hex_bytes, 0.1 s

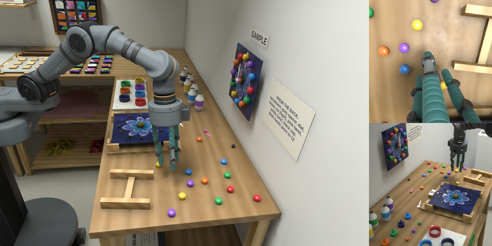R -13 527 621, 11 98 -17, -63 -6 -77, 42. Camera 591, 3 52 85, 100 -6 0

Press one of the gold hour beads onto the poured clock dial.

8B986285180782D719AB0
